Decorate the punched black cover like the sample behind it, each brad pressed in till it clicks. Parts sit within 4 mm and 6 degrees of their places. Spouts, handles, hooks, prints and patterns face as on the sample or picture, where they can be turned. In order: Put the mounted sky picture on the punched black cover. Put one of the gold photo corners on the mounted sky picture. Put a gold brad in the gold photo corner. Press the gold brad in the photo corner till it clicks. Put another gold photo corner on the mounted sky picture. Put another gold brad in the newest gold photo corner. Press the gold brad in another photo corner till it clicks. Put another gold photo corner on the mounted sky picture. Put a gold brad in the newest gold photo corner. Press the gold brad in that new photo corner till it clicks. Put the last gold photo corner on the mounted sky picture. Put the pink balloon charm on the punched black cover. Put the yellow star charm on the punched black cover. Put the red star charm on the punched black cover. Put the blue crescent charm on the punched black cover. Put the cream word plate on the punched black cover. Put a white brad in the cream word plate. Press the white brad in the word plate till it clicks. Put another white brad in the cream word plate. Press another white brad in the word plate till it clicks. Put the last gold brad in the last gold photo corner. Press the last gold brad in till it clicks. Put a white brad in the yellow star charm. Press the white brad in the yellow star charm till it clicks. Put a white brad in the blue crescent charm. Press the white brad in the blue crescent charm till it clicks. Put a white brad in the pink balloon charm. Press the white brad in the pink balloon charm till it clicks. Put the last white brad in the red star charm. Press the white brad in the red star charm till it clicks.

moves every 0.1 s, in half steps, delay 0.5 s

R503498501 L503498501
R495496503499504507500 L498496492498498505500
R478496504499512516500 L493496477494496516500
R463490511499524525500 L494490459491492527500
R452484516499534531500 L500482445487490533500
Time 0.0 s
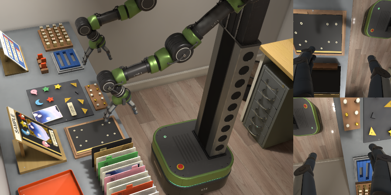C543 R452827670500600500406500467126t500425646i512574647m488574647e513741692 L489827566500600500594500533126t500575645i512426647m488426647e549741587

R452476525501544535500 L518474436484486536500
R454474533500552538500 L541472432484484536500
R463474544500562538500 L569472436484480536500
R471476551499568536500 L595474444483478535500
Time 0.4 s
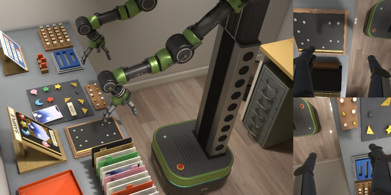C543 R450827671495600500405495470126t500425646i512574647m488574647e514742692 L488827564496600498594505534126t500575645i512426647m488426647e550742587

R486480560498576532500 L618470455484478532500
R500484566496580529500 L633462463482478528500
R517486569491586524500 L640442473481478529500
R531488569490590520500 L639418480477476531500
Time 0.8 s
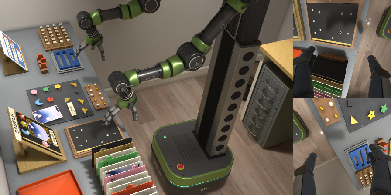C543 R442824675477597504403477494126t500425646i512574647m488574647e518746696 L490823554477597489588525540126t500575645i512426647m488426647e564752588

R545492567487594515500 L637396490476476534500
R559498563485594510500 L632380499475478532500
R571502557482594504500 L623378508476480529500
R582508552479594501500 L613380515477482526500
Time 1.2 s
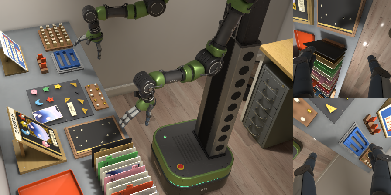C543 R439820684464592515415461534126t500425646i512574647m488574647e527753701 L508818545462590477577544547126t500575645i512426647m488426647e587763594

R590510541478594495500 L595392519481484520500
R597514531476590491500 L577408519484488517500
R592502521473586491500 L553434513489492510500
R583488511471582494500 L530464508
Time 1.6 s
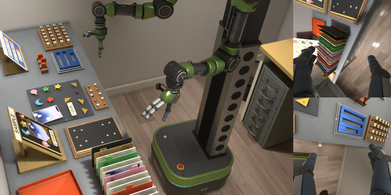C543 R446819695468591527447459574126t500425646i512574647m488574647e538760707 L530802543451578461561563549126t500575645i512426647m488426647e610768607

R570472502470576497500 L514484502497498504500
R563464497471568499500 L504496500
R556460491472560498500
R550460489472552498500
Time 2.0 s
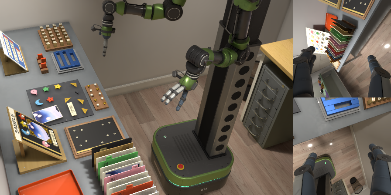C543 R460821702485595528491471595126t500425646i512574647m488574647e552765711 L545785546446567449549574546126t500575645i512426647m488426647e624766620

R541464489476544496500
R535470490479536497500
R523478493486524498500
hold
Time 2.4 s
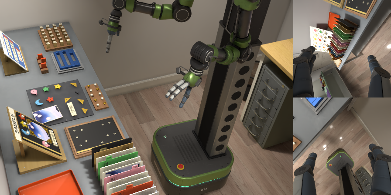C543 R472817702496599515531487594126t500425646i512574647m488574647e564767713 L547781546445565447547576545126t500575645i512426647m488426647e626766623

hold
hold
hold
hold
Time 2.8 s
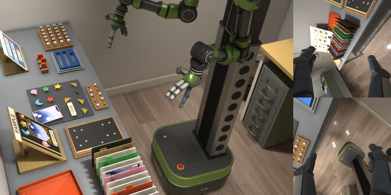C543 R479812700500600502554498584126t500425646i512574647m488574647e573768713 L547781546445565447547576545126t500575645i512426647m488426647e626766623

hold
R504498500 L505498502
R505498502
hold
L504498500
R503498501
hold
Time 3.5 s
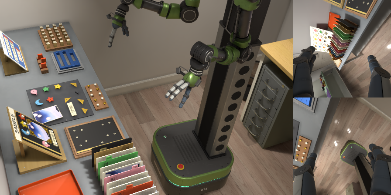C543 R480811700500600500556500583126t500425646i512574647m488574647e575768713 L547781546445565447547576545126t500575645i512426647m488426647e626766623

hold
B501500501
B506500508
B514501521
B524502535
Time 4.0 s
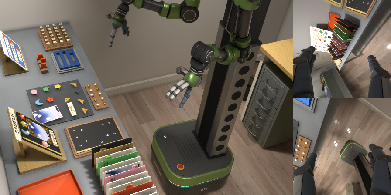C543 R480811700500600500556500583126t500425646i512574647m488574647e575768713 L548781546445565447547576545126t500575645i512426647m488426647e626765624

B533504548
B540505559
B546506567
B550506573
B552507576
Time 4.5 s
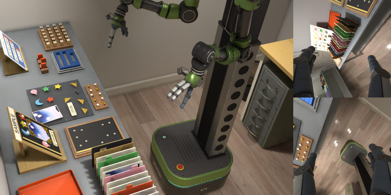C543 R478810696500600500554500584126t500425646i512574647m488574647e572768711 L550781544446565446545576546126t500575645i512426647m488426647e625765623

B552507577
B550507574
B546506569
B540505560
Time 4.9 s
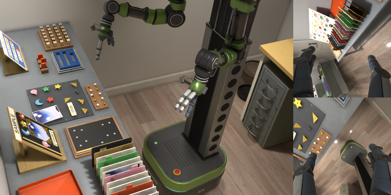C543 R460811666500600500540500592126t500425646i512574647m488574647e551768697 L555781528456565438537576553126t500575645i512426647m488426647e618765618

B534504550
B526503538
B516501525
B506500510
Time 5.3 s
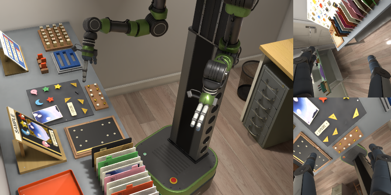C543 R444811621500600500518500598126t500425646i512574647m488574647e527768672 L568781508471565430525576560126t500575645i512426647m488426647e610765610

hold
hold
B500500501
hold
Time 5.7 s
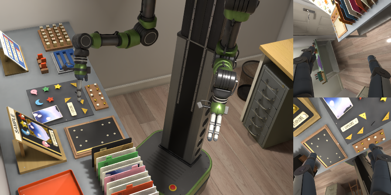C543 R441811589500600501503499600126t500425646i512574647m488574647e514768652 L580782495482565426515576563126t500575645i512426647m488426647e605765604

hold
hold
hold
hold
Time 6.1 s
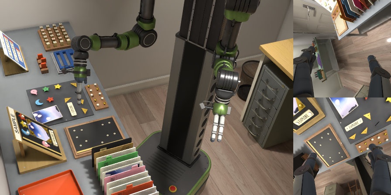C543 R441810586500600500502500600126t500425646i512574647m488574647e513768650 L582781496483565426514576563126t500575645i512426647m488426647e605765603

hold
hold
hold
L500502500
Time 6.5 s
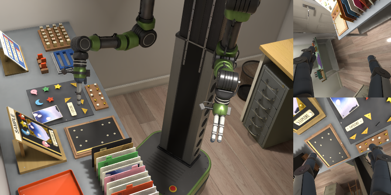C543 R441811585500600500501500600126t500425646i512574647m488574647e513768649 L582781494484565426514576564126t500575645i512426647m488426647e605765603

R500498500e497508499 L500508500e500510500
Re496520497 L501518502e500520500
Re494532496 L504528503e500532500
R504496503e493540494 L504536503e500540500
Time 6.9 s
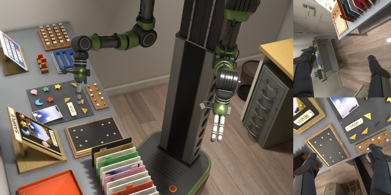C543 R441811586500600500501500600126t500425646i512574647m488574647e513768649 L582781495484565426514576563126t500575645i512426647m488426647e605765603

Re490544494 L503542501e499544498
R503498501e490546494 L501546502e499546498
Re488544493 L501544502e500546500
Re489540492 L501538502e500540500
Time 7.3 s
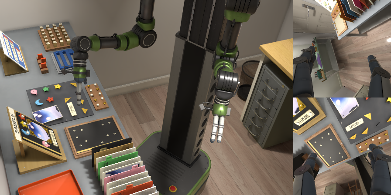C543 R440811585500600500501500600126t500425646i512574647m488574647e512769649 L582783495484565426514576564126t500575645i512426647m488426647e605766603

R501500502e490530494 L501528502e500532500
R501500502e494520496 L501518502e499520498
hold
hold
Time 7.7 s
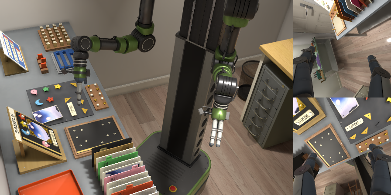C543 R441810586500600500501500600126t500425646i512574647m488574647e511775648 L582789495484565426514576564126t500575645i512426647m488426647e605773603

hold
R499502503t500501500i500499500m500499500
R488510503500496500500t500509500i500491500m500491500
R471520505500492500500t500512500i500488500m500488500
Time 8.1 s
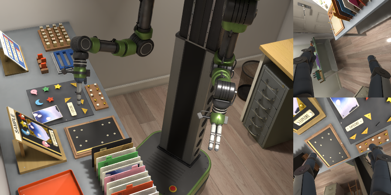C543 R441811585500600500501500600126t500425646i512574647m488574647e510781647 L582795495484565426514576564126t500575645i512426647m488426647e605779603

R447536505500486500500t500511500i500490500m500490500
R424552507500478500500t500510502i500493501m500493501
R405568510500470500500t500501500i500499500m500499500
R391576512501462502500t500511501i500492501m500492501
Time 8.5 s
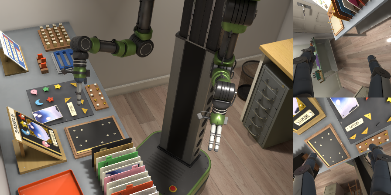C543 R440811585500600500501500600126t500426646i512573647m488573647e510782647 L582795495484565426514576564126t500575645i512426647m488426647e605779603

R384580513501456502500t500525500i500481501m500481501
R383582511501454502500t500501500i500499500m500499500
R385586510500456500500t500489498i500507498m500507498
R392590511500458500500
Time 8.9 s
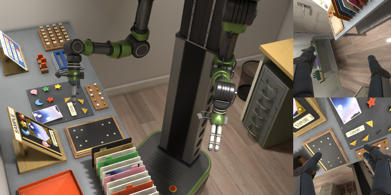C543 R432817586500600500492500600103t500440647i512560647m488560647e505781645 L582795495483565426514576564126t500575645i512426647m488426647e605779603

R409592510501466502500
R433590508501474502500
R457574507i500501500m500501500
R476556505
